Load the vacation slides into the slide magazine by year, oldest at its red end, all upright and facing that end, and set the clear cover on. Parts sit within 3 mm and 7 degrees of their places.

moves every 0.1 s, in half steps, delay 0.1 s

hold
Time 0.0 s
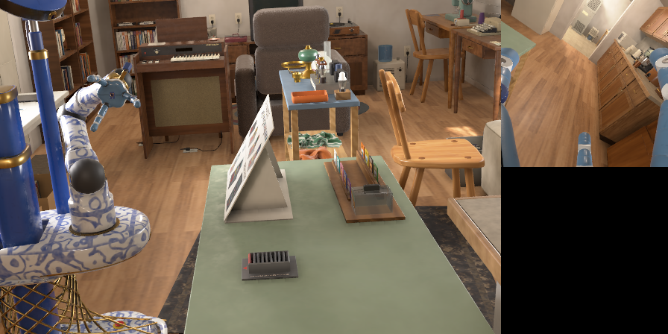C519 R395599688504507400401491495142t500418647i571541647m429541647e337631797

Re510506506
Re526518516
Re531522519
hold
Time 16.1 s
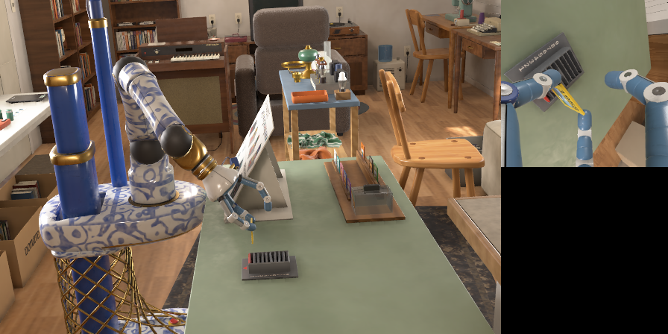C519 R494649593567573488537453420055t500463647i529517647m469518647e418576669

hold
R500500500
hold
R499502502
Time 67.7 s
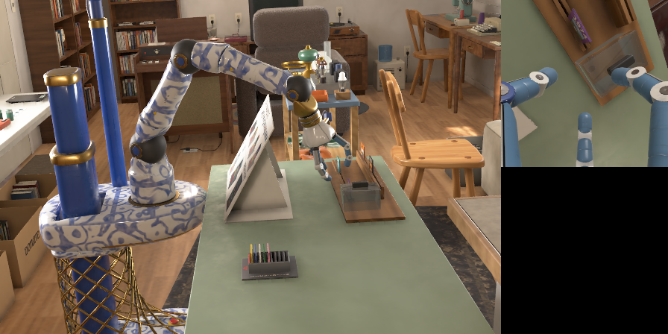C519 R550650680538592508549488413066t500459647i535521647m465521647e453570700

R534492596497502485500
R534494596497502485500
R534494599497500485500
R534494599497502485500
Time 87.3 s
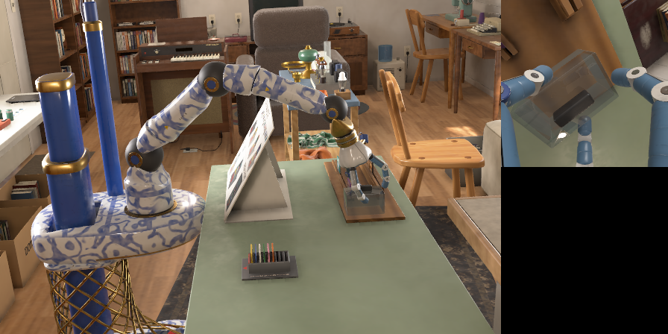C519 R572664663537593500546481413074t500453647i535521646m460524647e472584680

Rt500494500i510505500m495503500
Rt500496500m496502500
hold
Rt500499500
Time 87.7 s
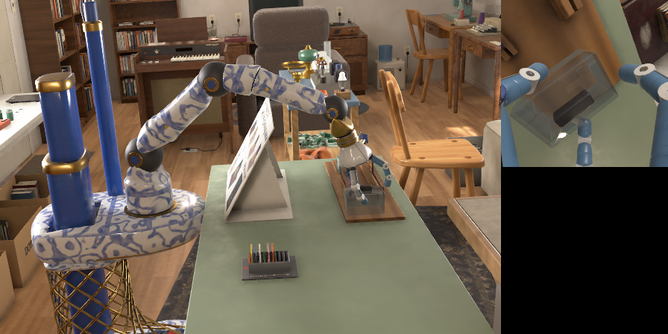C519 R572664663537593500546481413086t500448647i544525646m456526647e472584680

R500498500
R497494500
R494482500
R494468500
R491456511500500503500
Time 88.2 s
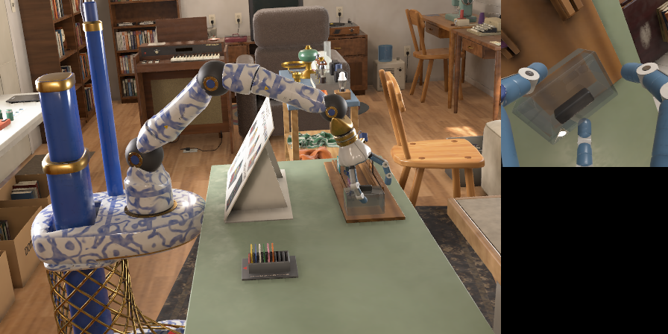C519 R572662663537593500546481414088t500448647i545526646m455526647e472583680

R483446533
R481454560500498503500
R482480584502498504500
R485502586500500506500
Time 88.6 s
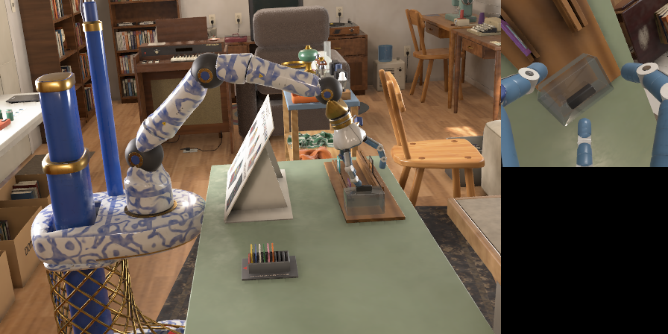C519 R569652671536593500547482414088t500448647i545526646m455526647e468578684

R488512573
R491512555
R492510540
R495506525
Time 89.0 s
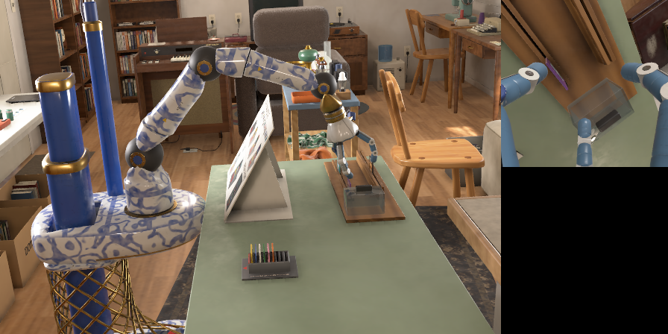C519 R566654688534594500547483414088t500448647i545526646m455526647e466575693

R499502510
hold
hold
R496520499500498500500t500503500i497499501m502499500
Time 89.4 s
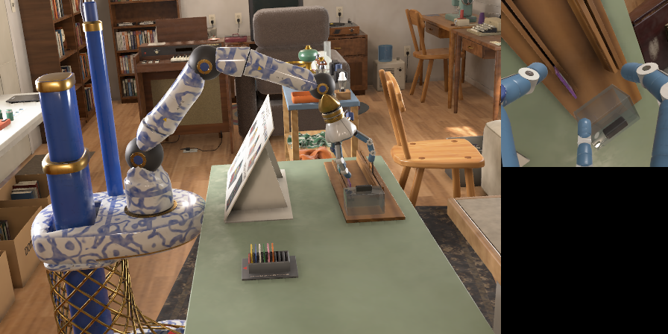C519 R565654690534594500548483414088t500448647i545526646m455526647e466575693

R495540496501498498500t500509500i492496501m507496500
R500542497t500503500i495498500m504497500
R503536500t500515498i481489496m519489496
R504528501t500503500i498498500m503498500
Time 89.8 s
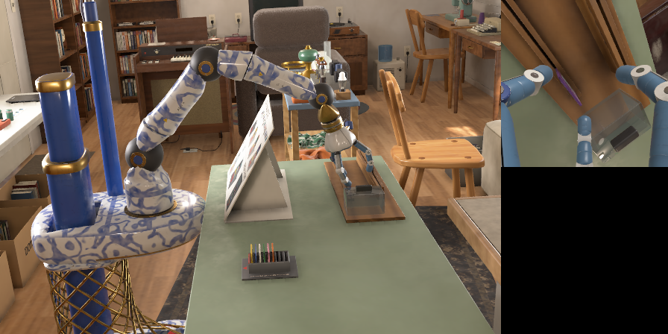C519 R565662690534594501548483414076t500453647i539523647m460523647e467576692

R506518500t500503500i497498500m503498500
R503508500i504502502m496503502
hold
Rm499501500
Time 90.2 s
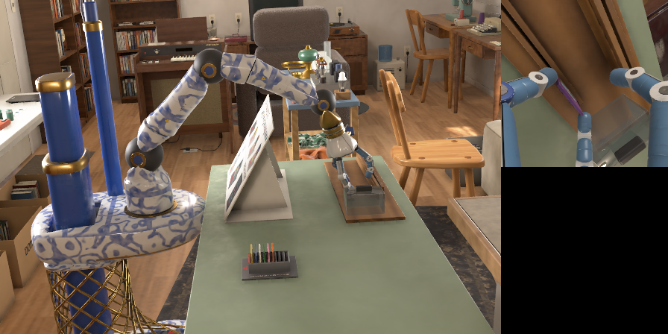C519 R566666690534594501548483414065t500458646i535520647m465520647e469577692

hold
Rt500502501i497498500m503498500
Rt500505500i496498499m504498500
Rt500502500i499499499m500499500
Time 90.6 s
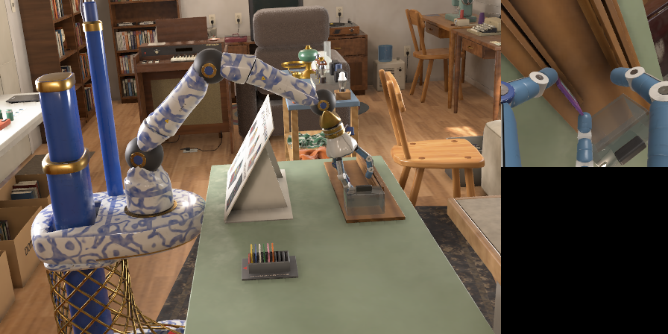C519 R566666690534594501548483414064t500460647i534520647m466520647e469577692

Rt500509498i488493497m511493497
R500498500t500502500i499500500m501499500
R500482500t500507498i492496498m509495497e496498492
R500462497t500512497i489494496m514490495
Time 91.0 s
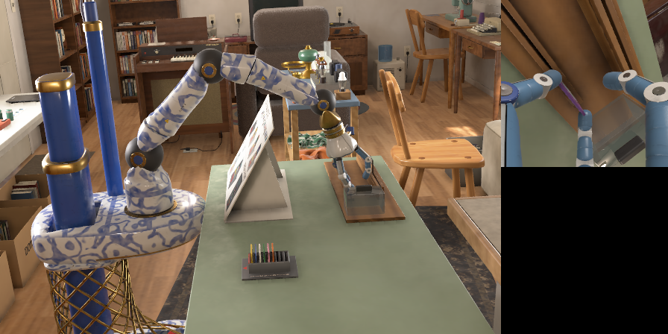C519 R566665690534594501548483414054t500463646i528516646m469519646e469577692

R496440492t500509498i492495498m511492497
R492424485t500505499i499500500m504493499
R480422465t500503499i506503502m500492499
R468428442499500502500t500502500i507504502m498493500
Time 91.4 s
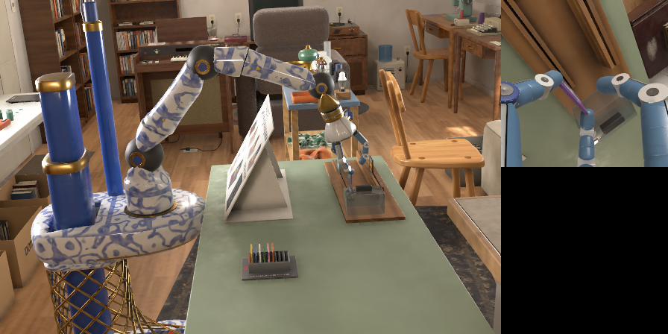C519 R564651687535594501548483414046t500465646i521512644m472520646e465574691

R458450423497500500500t500501500i506503502m498495500
R451470412496500499500t500501500i505503501m499497500
R447486408494500500500i504502501m500499500
R447496408494500500500t500501500
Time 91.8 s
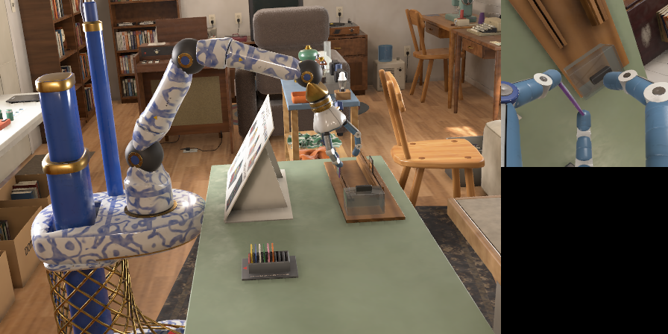C519 R553641667535594498548480415055t500463647i529517646m468517647e453568686

R448500407494500500500m501500500
R448500407494500500500
R448500409492500501500t500500499i501501500
R448500409492500501500
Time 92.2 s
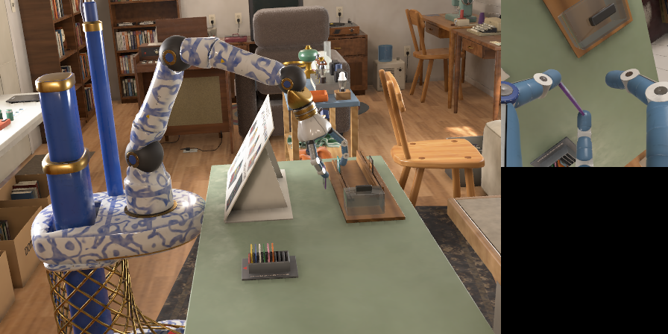C519 R542641649536593495548477416056t500463647i530517646m468518647e448566683

R448500407493502499500i501501500m500499500
R448500407493502499500t500504500i497498500m504497499
R448502409493500499500t500508499i492495498m509494497
R447504408494500500500t500512497i486492495m515491494
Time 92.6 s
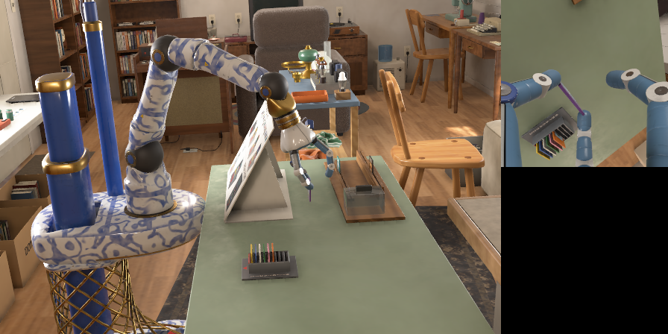C519 R530641628536593489548472417055t500463646i529517646m469518647e442565679

R448506407494500500500t500509498i491495497m511492496
R449508408t500505499i499500500m505492499
R448514409497502500500t500503499i506503502m500492499
R450520413t500502499i508504502m498493500
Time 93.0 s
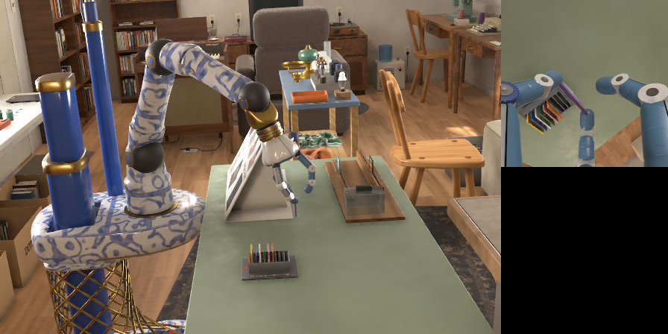C519 R519643608536592487548469418046t500464646i520512643m472519646e440566672

R460524430t500501500i507504502m499496500
R471526447m500498500
R481528466t500501500i504502501e493512474
R490526484t500501500m500499500
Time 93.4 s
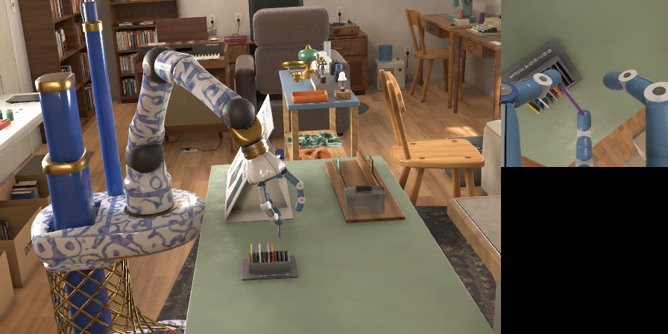C519 R510649593536592486548469418054t500463646i528516646m468518646e439570664

R497514495i502501501
hold
Rm502499500
Rt500503499i498499499m503498499
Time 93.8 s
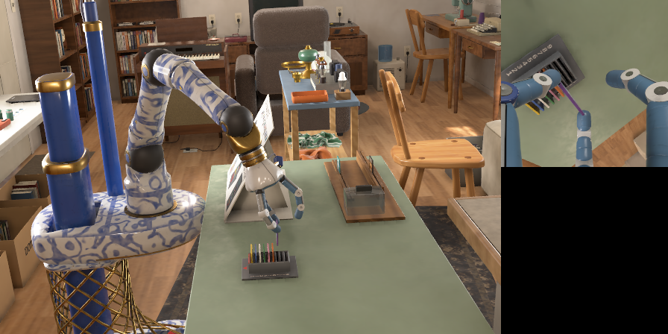C519 R510651592536592486548469418057t500463647i531517647m468518647e438571662

R498502499498500499500
R496512499500498494500t500502500i499500500m502498500
R493524499502498491500m501498500
R494530500
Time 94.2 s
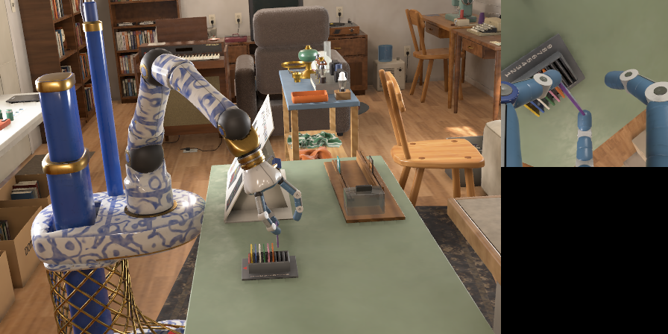C519 R509653592539591486547467418055t500463646i529517646m469518647e438571661

R497528500500500497500
R500522500i501500500
R500516500m501499500
R500512503t500501500
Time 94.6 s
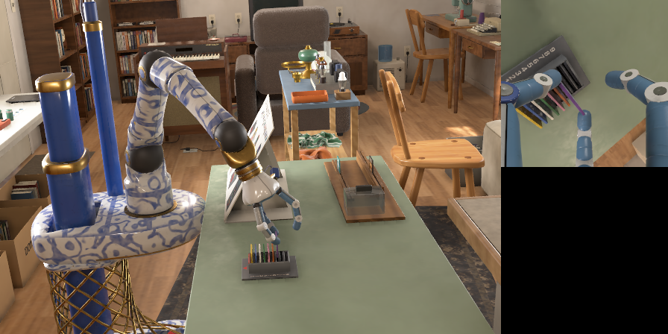C519 R509659592541590487547467418056t500463647i530517646m468518647e437572660

R499508504502500501500
R499508502506500500500
R501510496508500499500
R501516490514500502500
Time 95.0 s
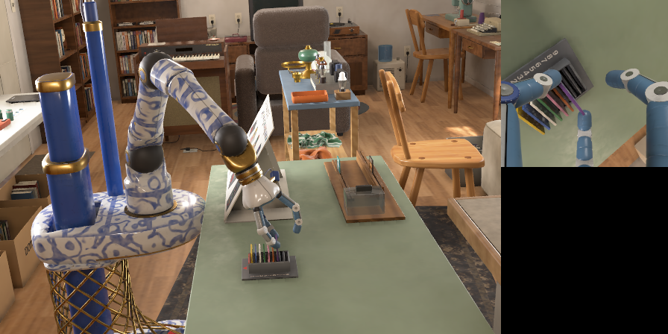C519 R509662592541591490547470417056t500463647i530517646m468518647e437573657

R500520487518498500500
R499522489516498500500
R498518493510500501500
R500510497
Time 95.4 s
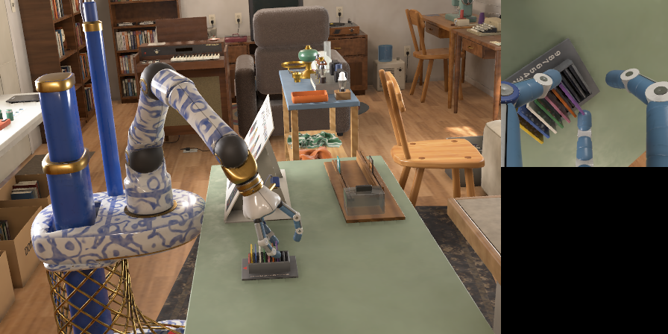C519 R508666590540592500548479415056t500463647i530517646m468518647e439578652

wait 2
Rt500501500m500499500
Rt500501500m500501500
Rt500499500i501501500m499501500
Rt500498500i502501500m498501500
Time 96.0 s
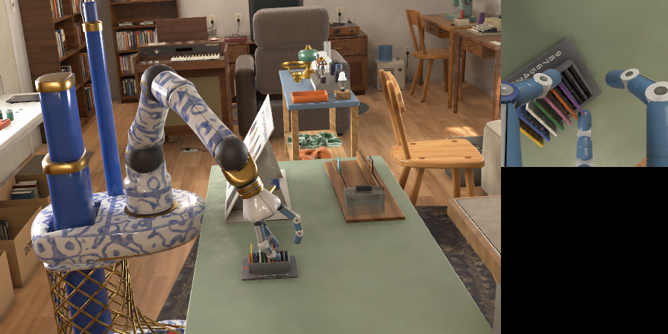C519 R508667590540591501547480414057t500463647i530517646m468519647e439579650

Rt500497500i503502500m497501500
Rt500497500i503502500m497501500
Rt500497500i504502500m497502500
hold
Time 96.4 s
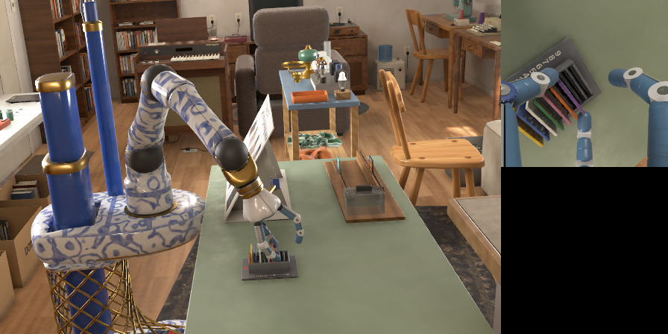C519 R508667590540591501547480414063t500459647i533519647m465520647e439579650

Rt500499500i502501500m499501500
hold
R500490500t500501500
R500474500
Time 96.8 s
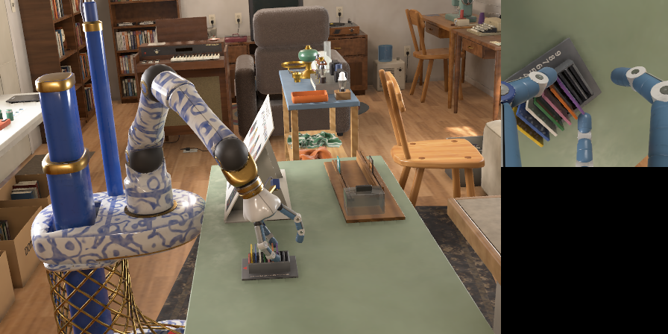C519 R508666590540591501547480414067t500458647i536520646m464521647e439579650

R508462512
R522456536
R534462560502500501500
R544472579
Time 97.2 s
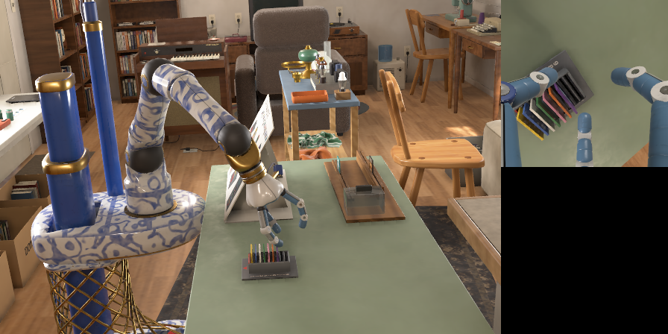C519 R512658595540591501547480414066t500459647i536520646m464521647e439576654

R550482589502498501500
R552488591503498500500
R553492592
R551492592503500500500
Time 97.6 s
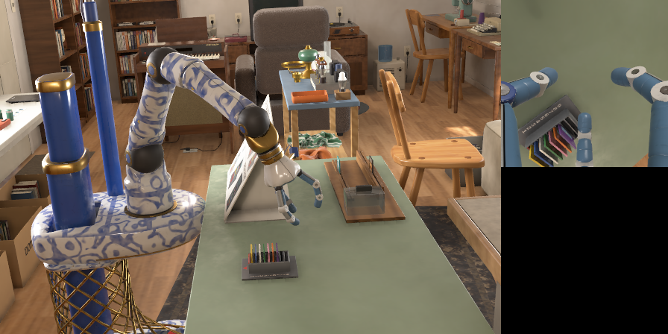C519 R524654617540592502548481414066t500459647i536520646m464521647e442570667

R551490592
R550490589503498497500
R550490589503498497500
R550490589501500496500
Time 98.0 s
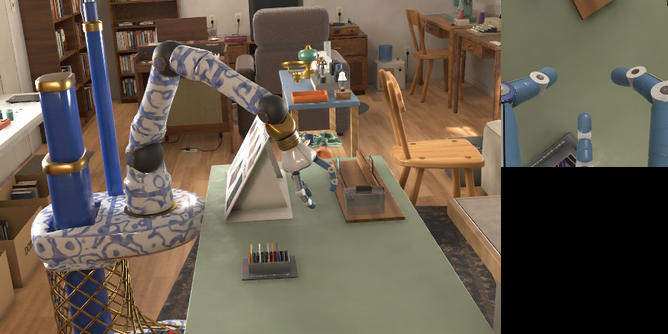C519 R536652637541591503548482414066t500459647i536520646m464521647e445567675

R549490594502500494500
R546490591502500491500
R546492591501500490500
R546492594501500490500
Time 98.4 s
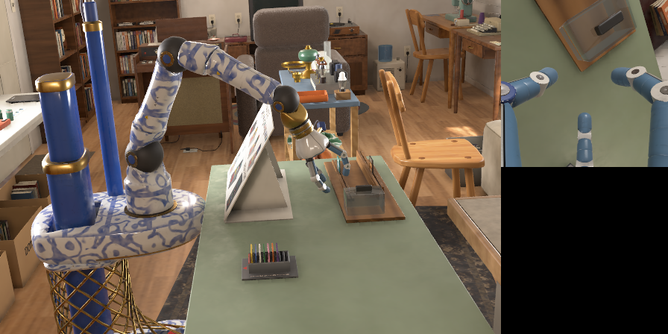C519 R547650658546589504546479414066t500459647i536520646m464521647e447566682

R548492592499500489500
R546494594499500489500
R545494593499500489500
R545492593499500489500
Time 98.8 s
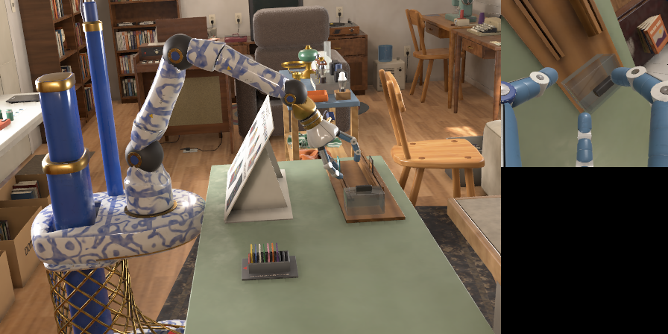C519 R557649676552585503545476414066t500459647i536520646m464521647e449566688

R544490594499502489500
R545492595499502489500e522506536
R545496593498500490500e527512536
R545500590498500493500
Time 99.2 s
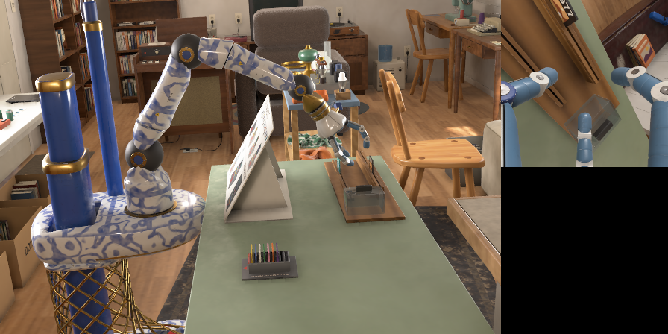C519 R567647697559581501542471414066t500459647i536520646m464521647e454567696

R540502583500500494500
R533506567
R524508549500500497500
R517508535
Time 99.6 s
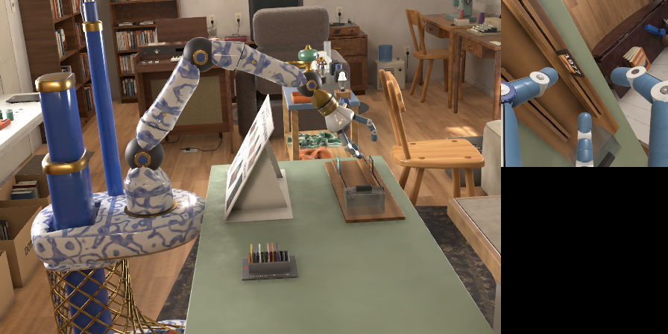C519 R576648713561579501541469414066t500459647i536520646m464521647e461571705

R510506522
hold
hold
hold
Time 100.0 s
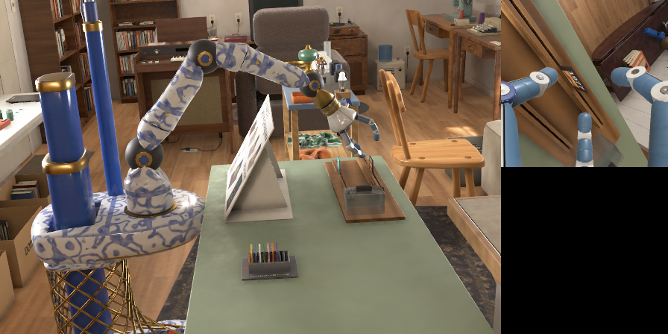C519 R578649717562579501541469414066t500459647i536520646m464521647e463573708

R500500500
R503502500
R517512499
R529524496
R531530497
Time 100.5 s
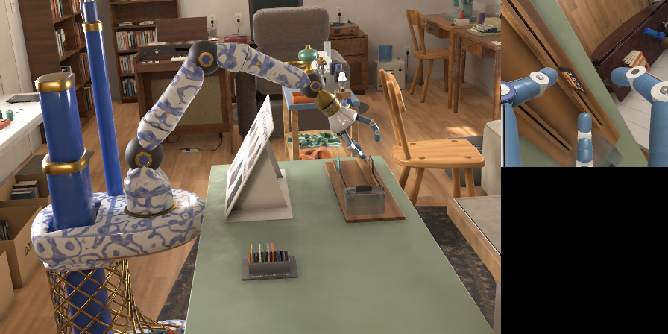C519 R580651717562579501541469414066t500459647i536520646m464521647e467576708

R525526498
R518520500
R513514500
R506506500
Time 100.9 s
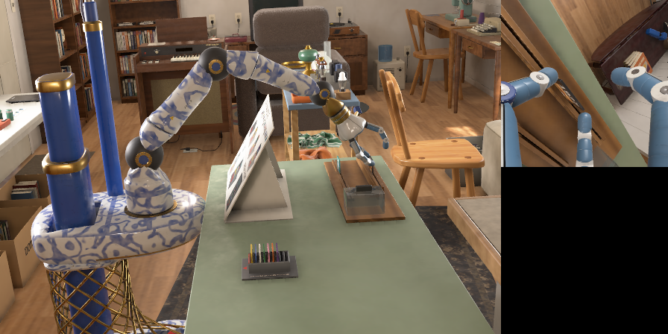C519 R585656717561579501541469414066t500459647i536520646m464521647e471579708

hold
R500500500
hold
Rt500504499i498499500m503498499
Rt500505499i495497499m505497499
Rt500516496i481489494m520489494
